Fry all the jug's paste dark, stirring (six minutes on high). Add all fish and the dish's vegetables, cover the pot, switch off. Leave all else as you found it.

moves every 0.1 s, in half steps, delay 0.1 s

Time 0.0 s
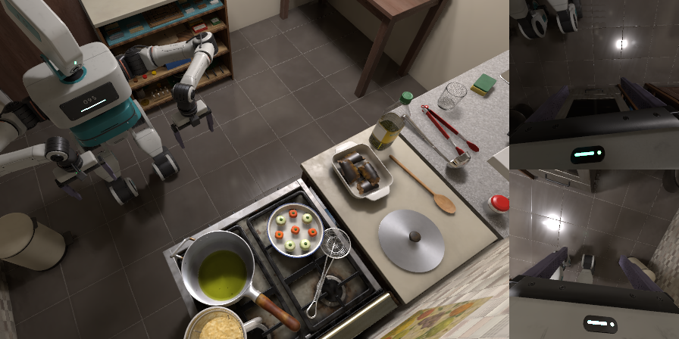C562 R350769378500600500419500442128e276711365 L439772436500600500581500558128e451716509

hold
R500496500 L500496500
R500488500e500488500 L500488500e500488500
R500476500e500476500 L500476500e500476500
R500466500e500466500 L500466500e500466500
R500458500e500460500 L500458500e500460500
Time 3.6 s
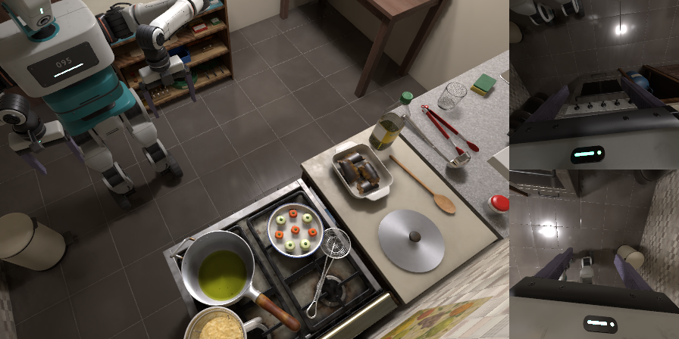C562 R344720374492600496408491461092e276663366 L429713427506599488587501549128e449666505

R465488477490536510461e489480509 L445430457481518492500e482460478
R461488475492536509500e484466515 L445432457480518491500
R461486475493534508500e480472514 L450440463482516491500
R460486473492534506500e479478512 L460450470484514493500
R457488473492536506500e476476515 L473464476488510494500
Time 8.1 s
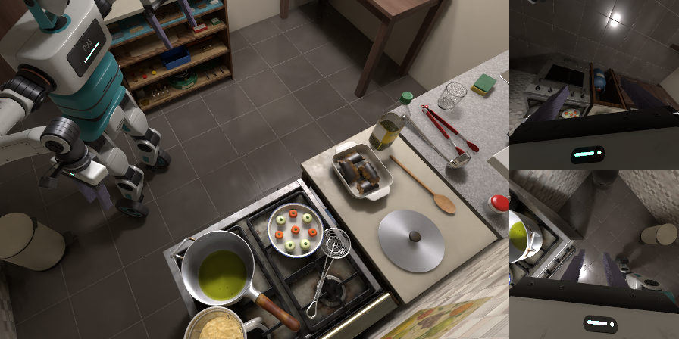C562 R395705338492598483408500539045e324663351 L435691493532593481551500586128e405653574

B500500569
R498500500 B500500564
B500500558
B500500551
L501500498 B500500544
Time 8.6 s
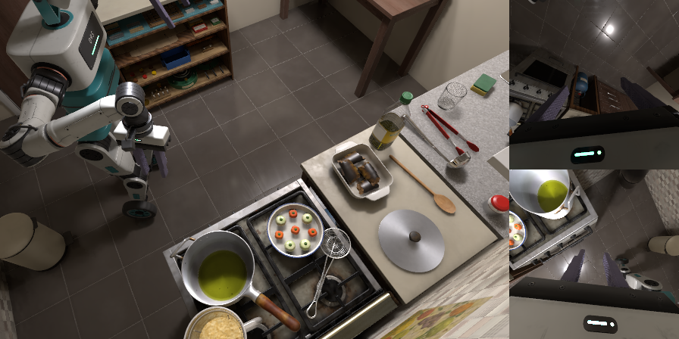C562 R428705361497598481401500515045e358663356 L429691522536593489528500596128e379653593

B500500536
R499500497 B500500528
B500500519
L501500498 B500500510
R498502499 B502500502
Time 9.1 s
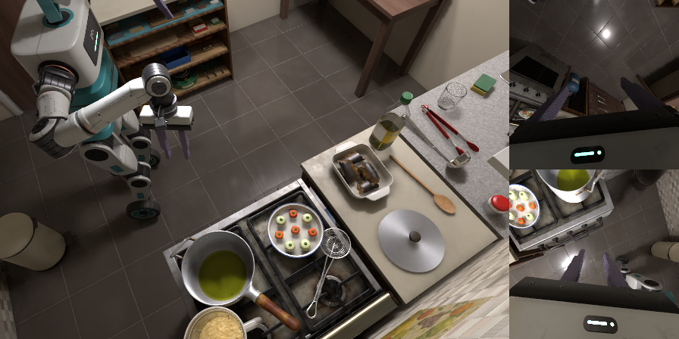C562 R441705374499598481400500504045e374663362 L424691534537593494517500599128e365653600

B506500496
R501500498 B513500492
B520500488
B527500484
B533499481
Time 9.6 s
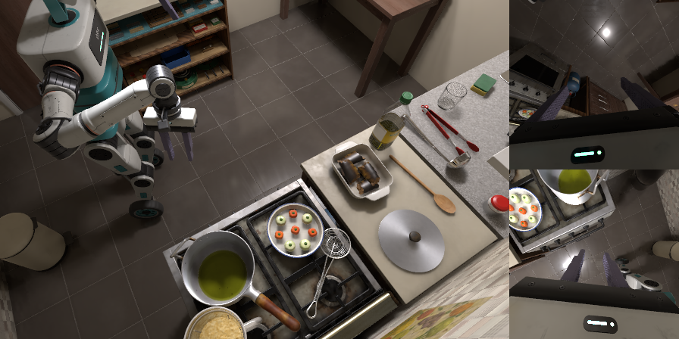C562 R444705371499598481400500507045e377663362 L432691531537593493520500598128e372653599

B539499477
R501502498500502500500 B544499474
L503502499 B549499471
B554498468
L501500498 B559498465
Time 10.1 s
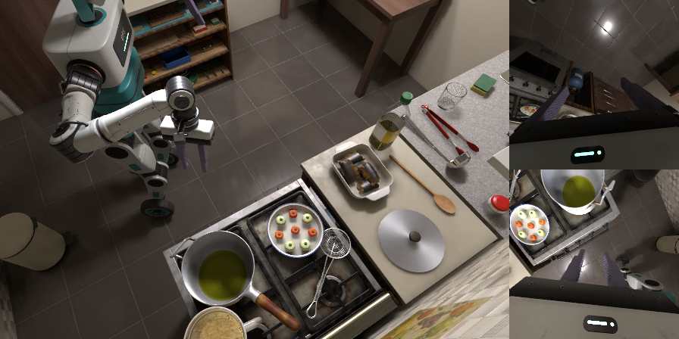C562 R456705362497598481402500517045e388663359 L460691522536593489529500596128e405653596

B563498463
B565498461
B567497460
L500500498 B570497459
B571497458
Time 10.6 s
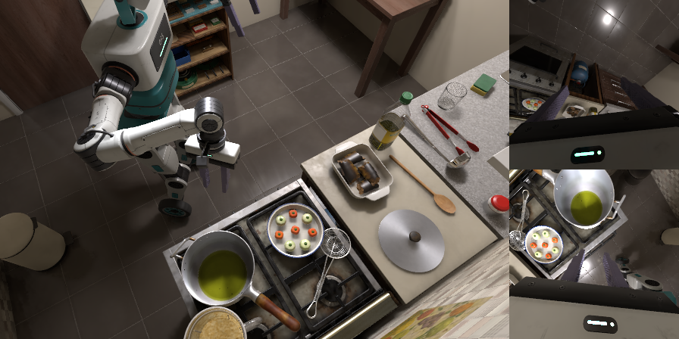C562 R472705345494598482405500532045e403663353 L499691504534593484543500590128e455653585

B571497457
B571497458
B571498458
B569498459
B567497460
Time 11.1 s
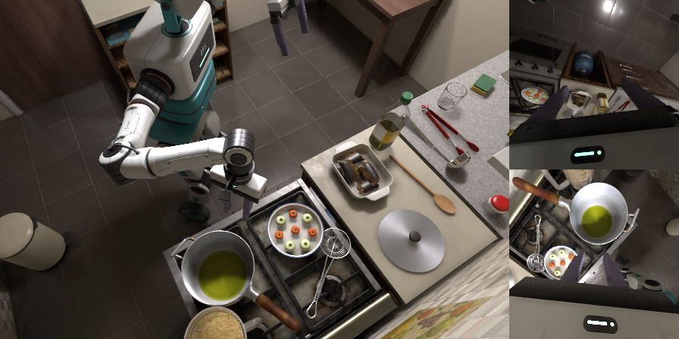C562 R486705327492598483411500545045e420663343 L536691479531593479556500583128e509653564

B565497462
B561498464
B557499466
B553499468
B548499471
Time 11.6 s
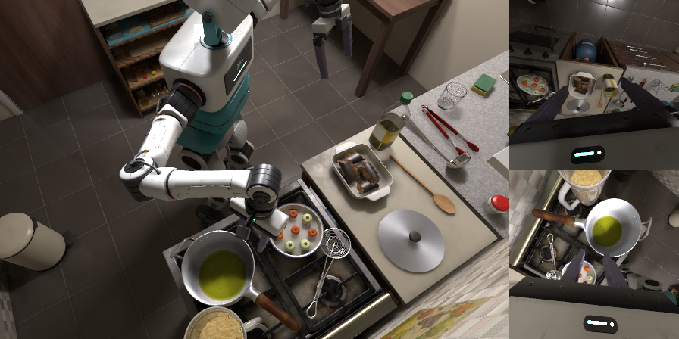C562 R497705305489598485419500559045e434663333 L570691448527593475568500573128e553653538

B543499475
B537499478
B531499481
R500498502 L499500502 B525499485
B518500490
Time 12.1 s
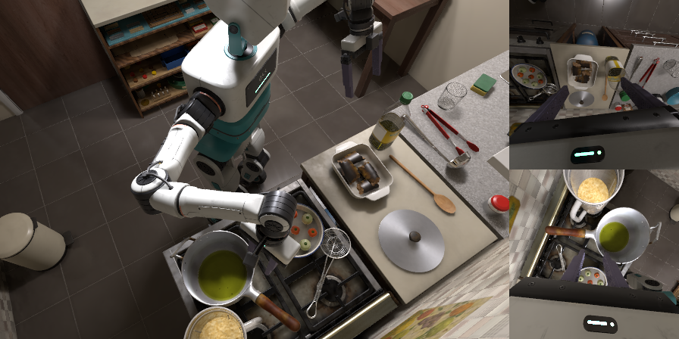C562 R502705292488598486425500566045e442663325 L587691428525593472574500567128e580653518

B511500494
B505500497
hold
L498498501
hold
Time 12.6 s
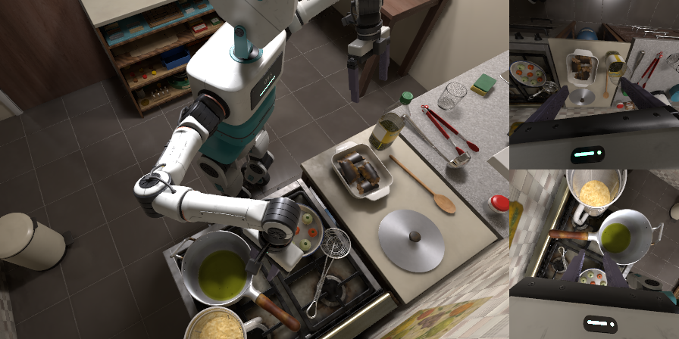C562 R503705290488598486426500567045e444663323 L590691424525593472575500566128e586653513

hold
hold
E499500
E485501
E457502
E423503
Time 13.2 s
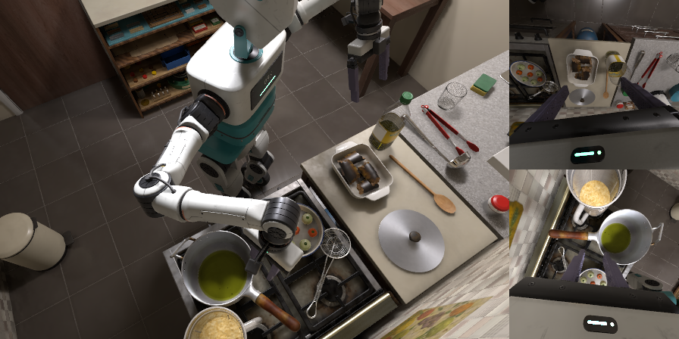C562 R503705290488598486426500567045e444663323 L590691424525593472575500566128e586653513

E394504
E376505
E372505
E385505
E412504
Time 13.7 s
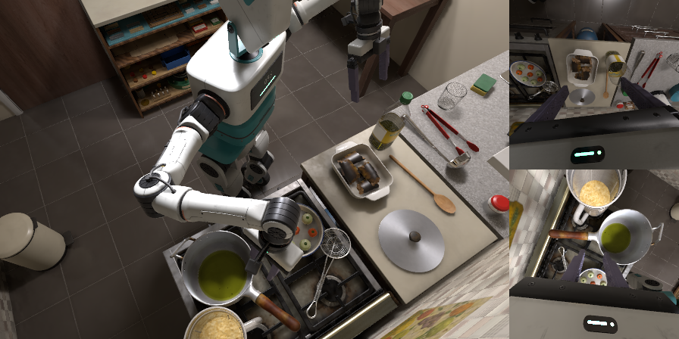C562 R503705290488598486426500567045e444663323 L590691424525593472575500566128e586653513

E448502
hold
hold
hold
hold
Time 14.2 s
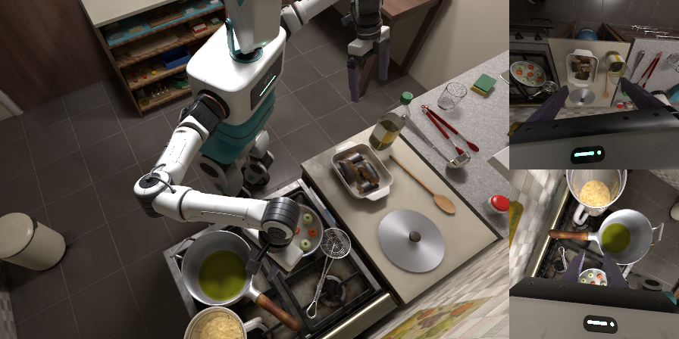C562 R503705290488598486426500567045e444663323 L590691424525593472575500566128e586653513

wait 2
R511520494497500492500
R524540482494502484500
R529546461489508482500
R532538440485516484500
R523512431486520496500
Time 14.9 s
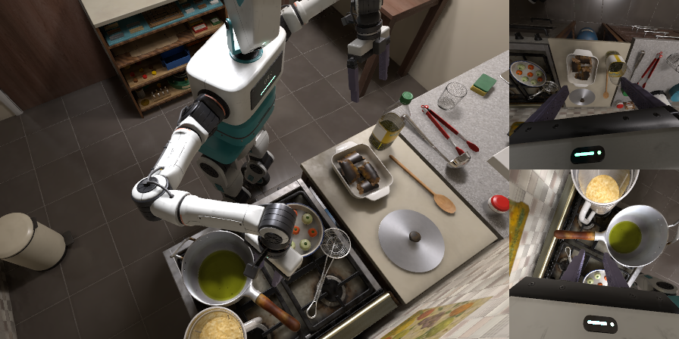C562 R507712285496598481428510569045e442667322 L590691424525593472575500566128e586653513

R508486431487524509500
R495480438492526518500
R486484449496526522500
R482498459498524523500
R481510465499522522500
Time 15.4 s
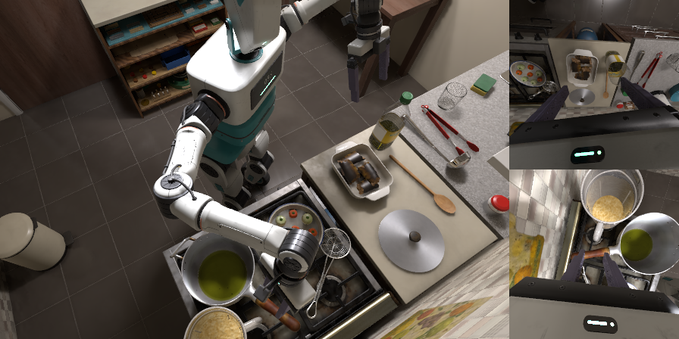C562 R508711268482595475444511582045e457662322 L590691424525593472575500566128e586653513

R483522475502520519500
R483532484503516517500
R487530490501512512500
R491524496501508507500
R496512498
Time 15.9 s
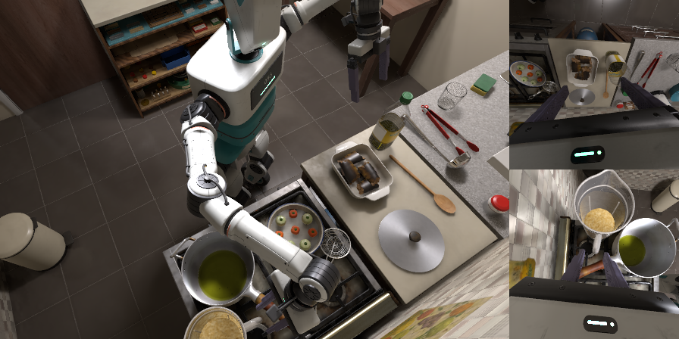C562 R504717262463591482458501591045e472664323 L590691424525593472575500566128e586653513

R498504499499502502500
R500500500
hold
hold
R495516497
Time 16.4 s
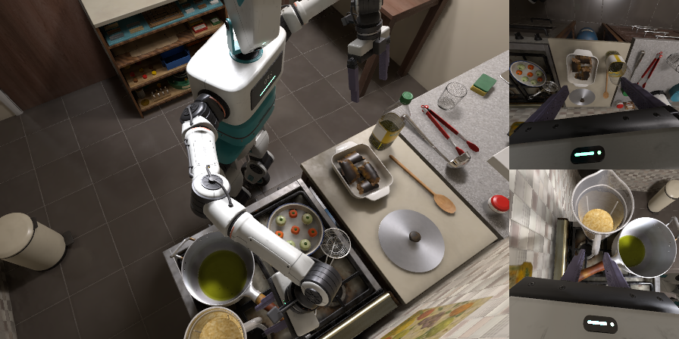C562 R503719262461590483460500592045e473665323 L590691424525593472575500566128e586653513

R485534495500498500500
R477552492e471512491
R474560490501496498500
R474564490
R473566492500496500500e468532488
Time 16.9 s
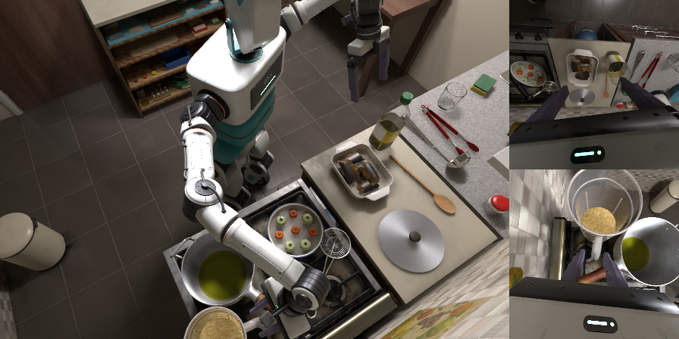C562 R499729260461591482458500591045e467668321 L590691424525593472575500566128e586653513

R474564490e469536490
R474560490500498500500
R479548493
R485536495
R491524496
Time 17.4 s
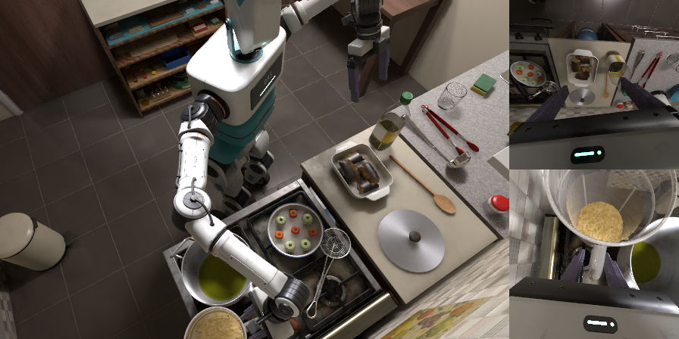C562 R492745258461590481456500590045e461676318 L590691424525593472575500566128e586653513

R493516497e489514499
R496508498e491510500
Re496506500
hold
R500500500500500500460
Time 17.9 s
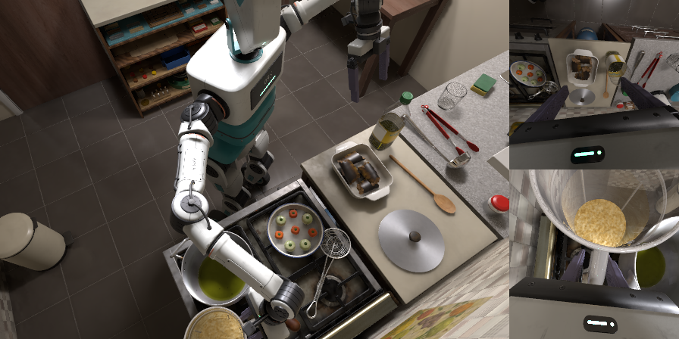C562 R490749257462590481456500590045e459678318 L590691424525593472575500566128e586653513

R500500500500500500460
R500500500500500500460
hold
hold
R500498500500500500472
hold
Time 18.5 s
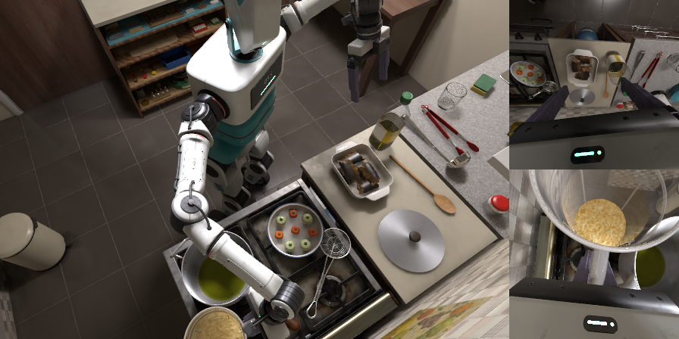C562 R490749257461590482456500590017e459679318 L590691424525593472575500566128e586653513

hold
hold
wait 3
R502482496
R501464498501496498500
R502438501
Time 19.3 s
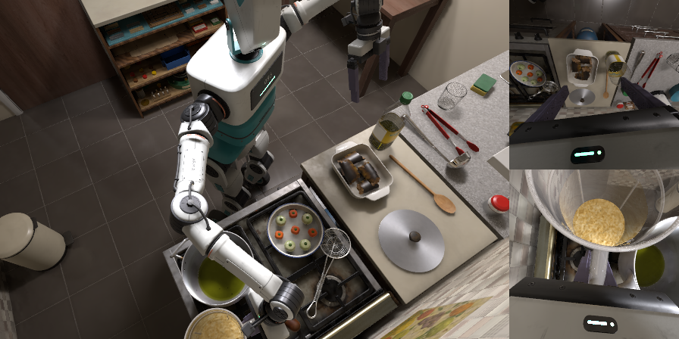C562 R491748257464592483456500590017e459678318 L590691424525593472575500566128e586653513

R502418505497494505500
R511398509498482504500
R516392514502472501500
R519392522503470497500
R522394530505470494500
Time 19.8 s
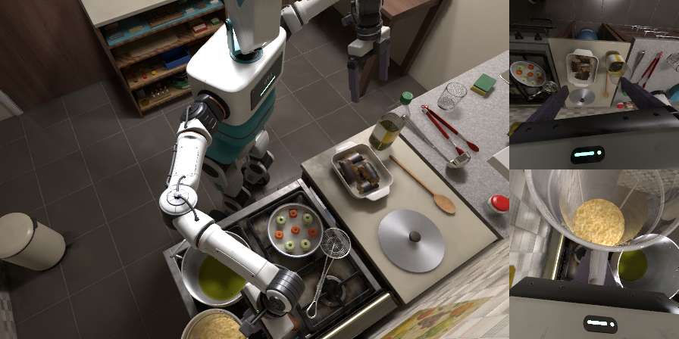C562 R493726259470593480442499582017e455672319 L590691424525593472575500566128e586653513

R531396538506474492500
R536400547506478492500e505462513
R542410557504486491500e509462513
R549420566505494489500e512470512
R554436578507504485500e507468514
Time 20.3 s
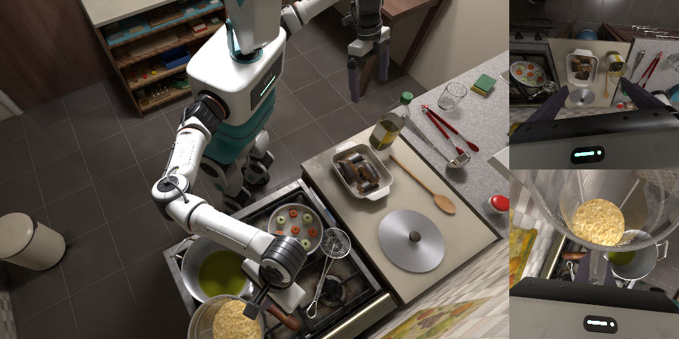C562 R502701272486598485428500569017e454663322 L590691424525593472575500566128e586653513

R557454586508514484500e503468512
R558474589509522486500e499482511
R558488589509526486500e500494504
R556504585509528486500e496502500
R550514583510530487500e490508498
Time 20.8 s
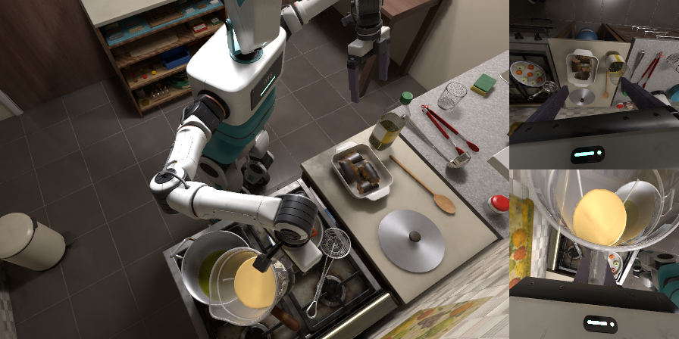C562 R518694295502600497441504581017e454659323 L590691424525593472575500566128e586653513

R546526581511530485500e485514495
R543534579511528485500e480518495
R535538571511524485500e478522494
R528536559510518487500e478524494
R517528543509510491500e482520496
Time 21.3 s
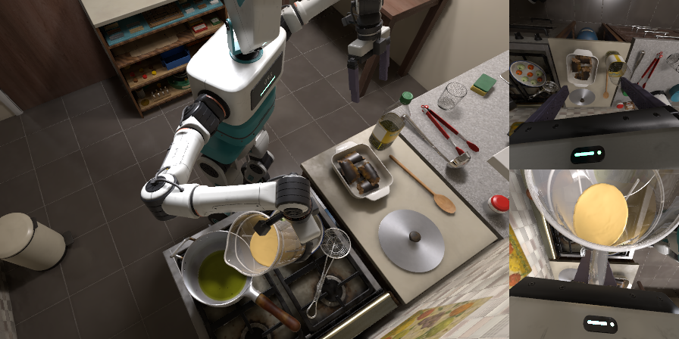C562 R530704315520598506464502593017e448664322 L590691424525593472575500566128e586653513

R509518528505504494500e487512499
R502506514e494506499
Re502498501
hold
R499492502
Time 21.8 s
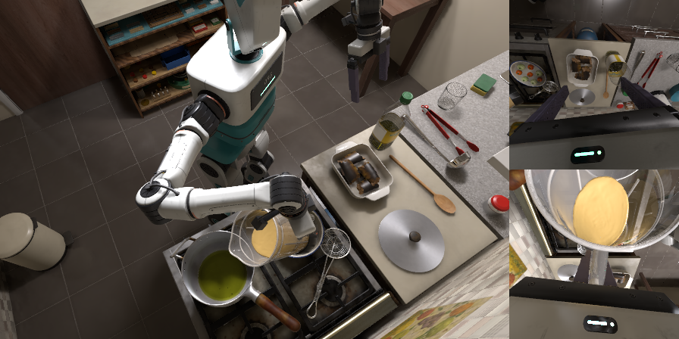C562 R532709320525596509466500594017e444668321 L590691424525593472575500566128e586653513

hold
hold
R497494501498500504500
hold
hold
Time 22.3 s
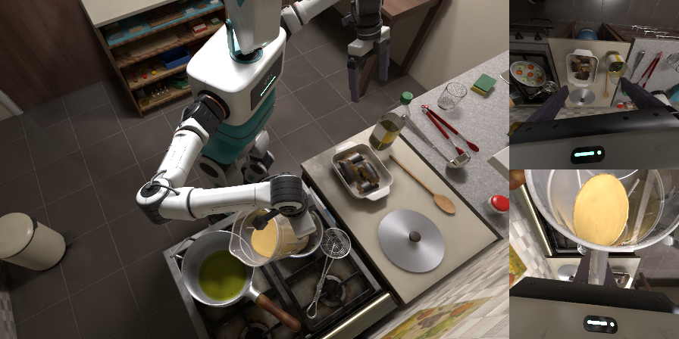C562 R532709320525596509467500594017e444668321 L590691424525593472575500566128e586653513

R497492503
hold
R497492503498500504500
hold
hold
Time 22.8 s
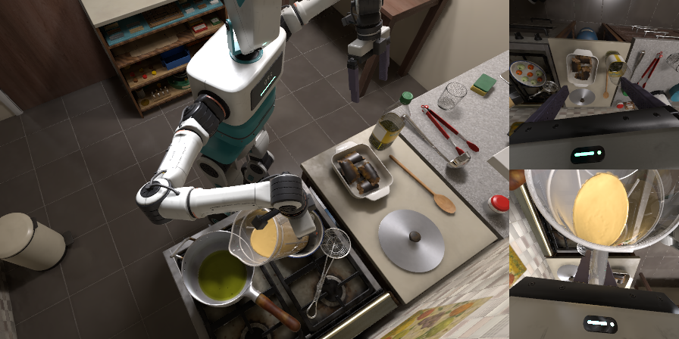C562 R531709320525596509467500594017e444668321 L590691424525593472575500566128e586653513

hold
hold
hold
hold
hold
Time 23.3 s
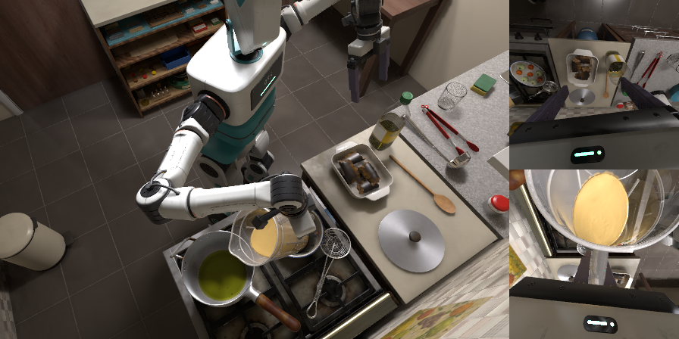C562 R532709320525596509466500594017e444668321 L590691424525593472575500566128e586653513

hold
hold
hold
hold
hold
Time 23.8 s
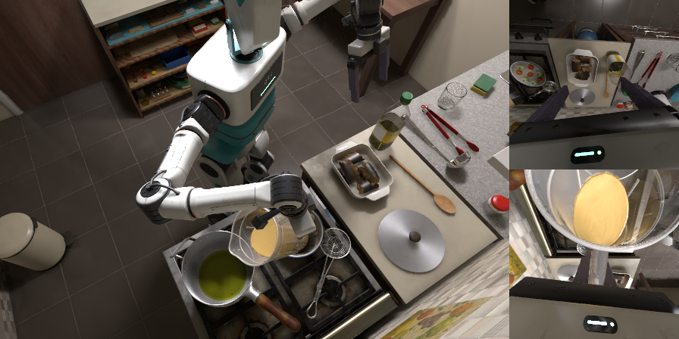C562 R532709320525596509466500594017e444668321 L590691424525593472575500566128e586653513

hold
hold
hold
hold
hold
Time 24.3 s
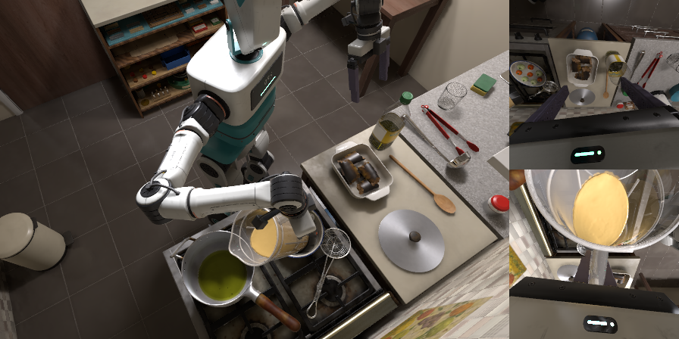C562 R532709320525596509466500594017e444668321 L590691424525593472575500566128e586653513

hold
hold
hold
hold
hold
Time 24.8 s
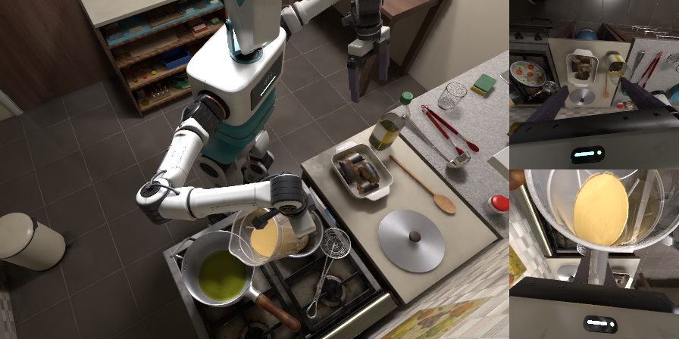C562 R532709320525596509466500594017e444668321 L590691424525593472575500566128e586653513

hold
hold
R500496500499502502500
R500498500501502498500
R494492499503502488500
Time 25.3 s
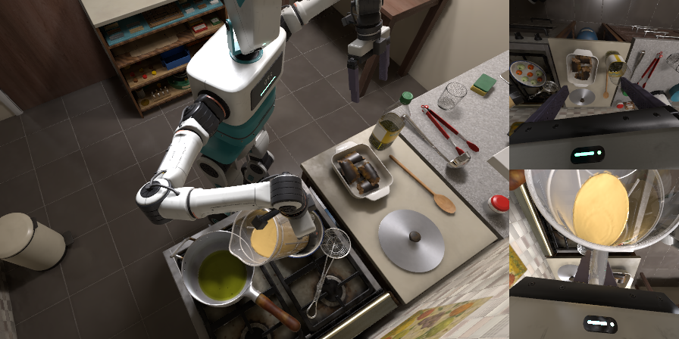C562 R532709320525596509467500594017e444668321 L590691424525593472575500566128e586653513

R488480497506502477500
R483474494510500474500
R482474496509500476500
R484476497507500481500
R486476498506500483500
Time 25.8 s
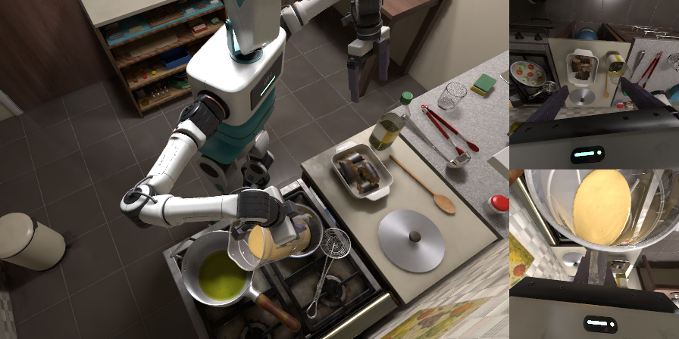C562 R529706319548587516468500595017e431679322 L590691424525593472575500566128e586653513

R486476498505500485500
R484478497505500485500
R484478497507500485500
R485478495506500487500
R485476495504500486500
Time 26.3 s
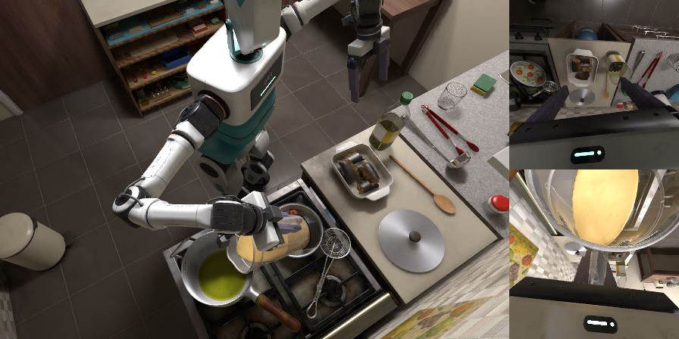C562 R525702318560577520468500595017e423687325 L590691424525593472575500566128e586653513

R482478496504500486500
R480478495504500486500
R480478495505500485500
R480478495505500485500
R480478495506500487500
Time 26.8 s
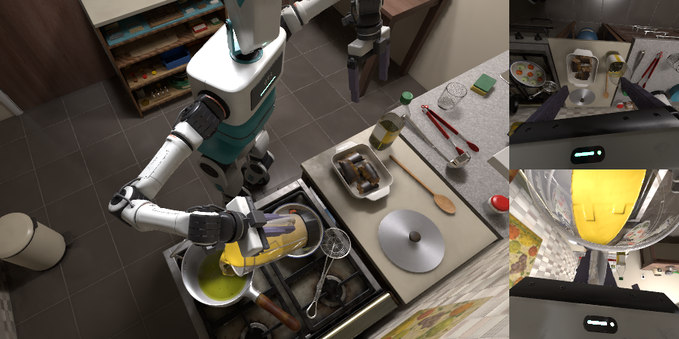C562 R521697316572565525468500595017e417693329 L590691424525593472575500566128e586653513

R478478494504500486500
R478478494505500485500
R477478494506500483500
R475478493506500483500
R473478492506500483500e489532515
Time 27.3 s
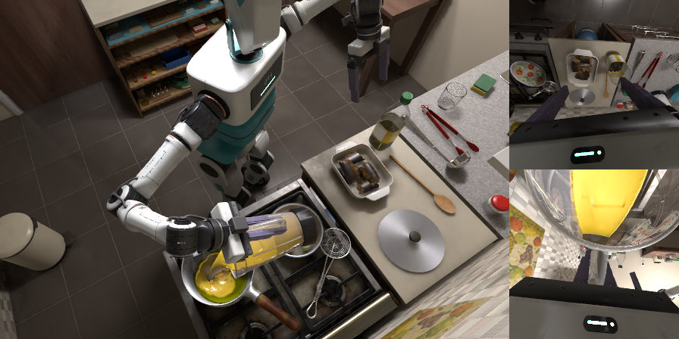C562 R516693314580554527468499595017e412700332 L590691424525593472575500566128e586653513

R471478491506500483500
R471476491507500481500
R467474489508500482500
R465474490507500479500
R463476490508500477500
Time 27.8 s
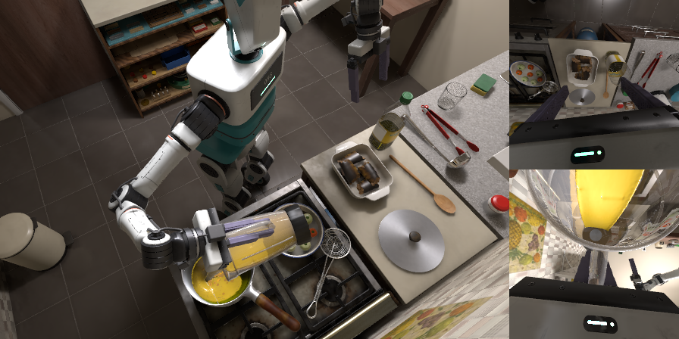C562 R507687311588535531468499595017e409707336 L590691424525593472575500566128e586653513

R460476486509500476500
R458476485509500476500
R458478487509500476500
R456480486509500476500e501536516
R454484485510500474500
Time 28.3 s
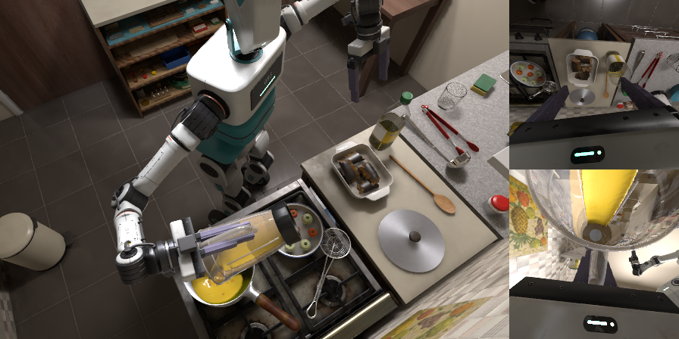C562 R495681307594512533467498594017e407715341 L590691424525593472575500566128e586653513

R455486484508500473500
R458488485508500477500
R466490489507500481500
R475492493504500486500
R485494495504500491500
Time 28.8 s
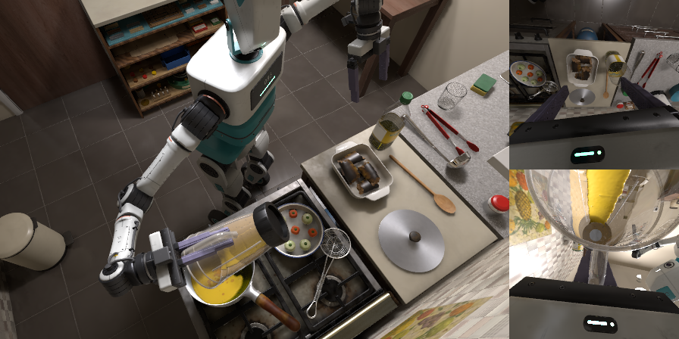C562 R484678303594490533467499594017e407722345 L590691424525593472575500566128e586653513

R492494498503500495500e497502507
Re496498505
R500496500500500496500
hold
hold
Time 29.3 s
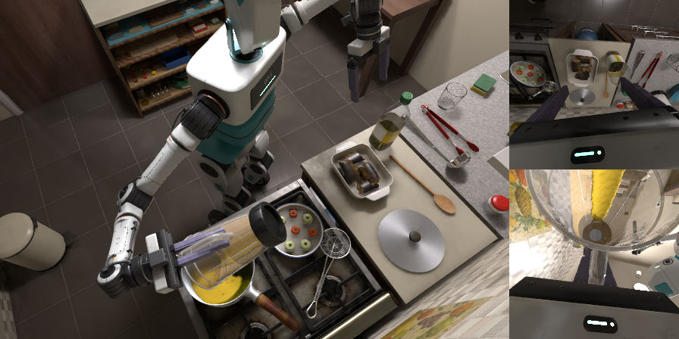C562 R482678303594487533467499594017e407722346 L590691424525593472575500566128e586653513

hold
hold
hold
R502496501502500496500
hold
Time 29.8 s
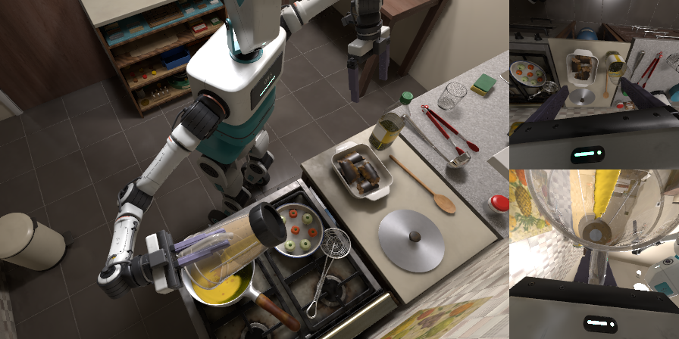C562 R483678302594486533467499594017e407723346 L590691424525593472575500566128e586653513

hold
hold
hold
hold
hold
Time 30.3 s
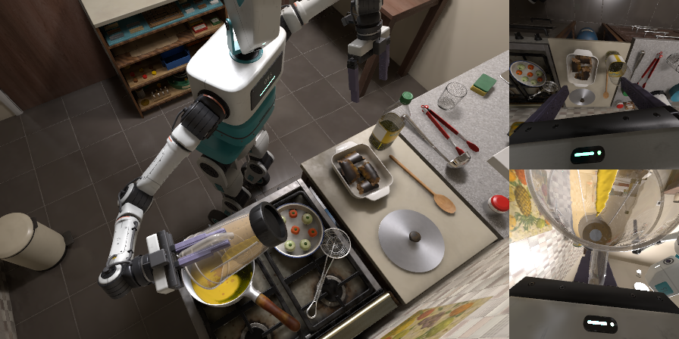C562 R483678302593486533467499594017e407723346 L590691424525593472575500566128e586653513

hold
hold
hold
hold
hold
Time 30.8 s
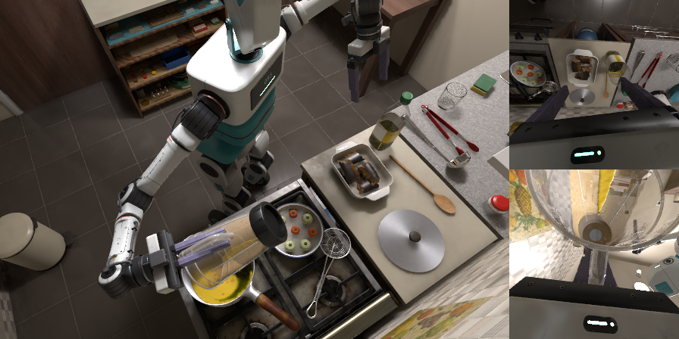C562 R483678302593486533467499594017e407723346 L590691424525593472575500566128e586653513

hold
hold
hold
hold
hold
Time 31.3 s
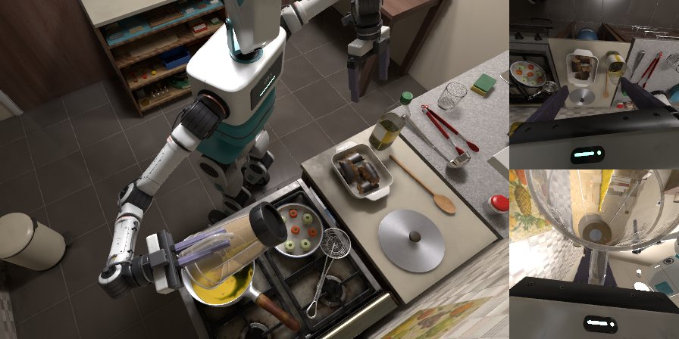C562 R483678302593486533467499594017e407723346 L590691424525593472575500566128e586653513

hold
hold
hold
hold
hold
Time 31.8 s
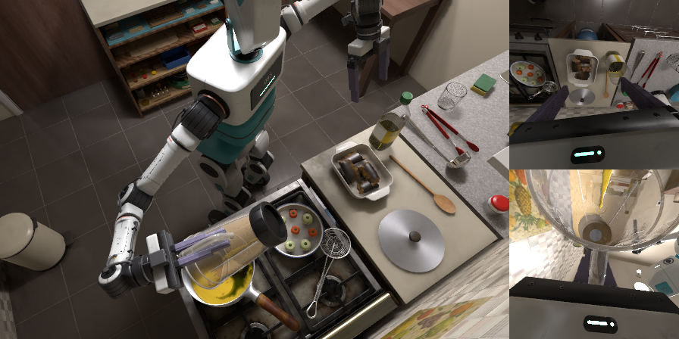C562 R483678302593486533467499594017e407723346 L590691424525593472575500566128e586653513

hold
hold
hold
hold
hold
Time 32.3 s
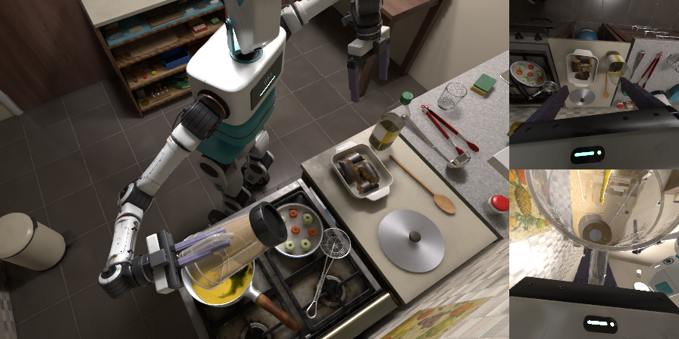C562 R483678302593486533467499594017e407723346 L590691424525593472575500566128e586653513

hold
hold
hold
hold
hold
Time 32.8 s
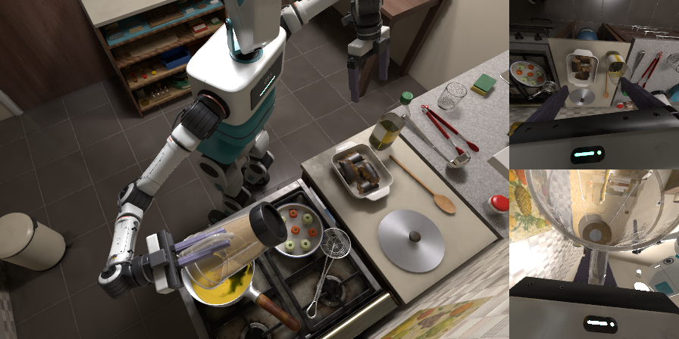C562 R483678302593486533467499594017e407723346 L590691424525593472575500566128e586653513

hold
hold
hold
hold
hold
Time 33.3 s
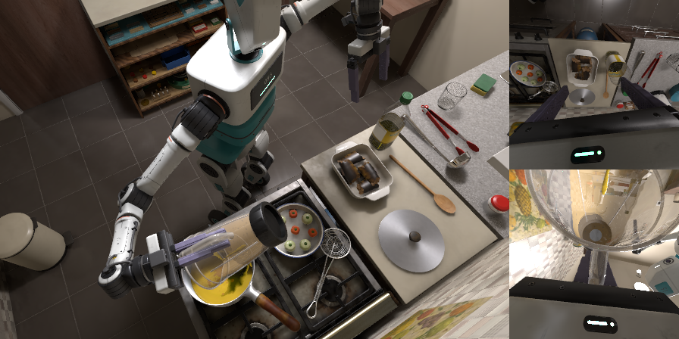C562 R483678302593486533467499594017e407723346 L590691424525593472575500566128e586653513

hold
hold
hold
hold
hold
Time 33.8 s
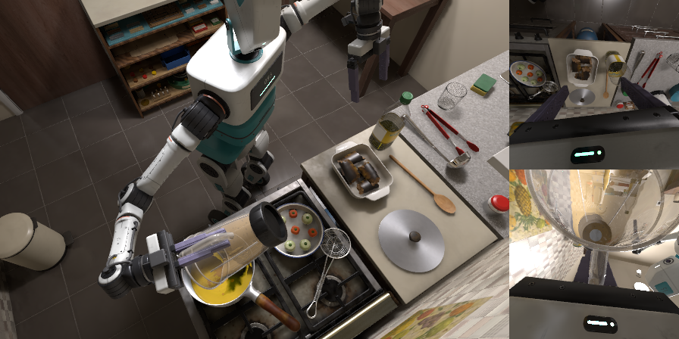C562 R483678302593486533467499594017e407723346 L590691424525593472575500566128e586653513

hold
hold
hold
hold
hold
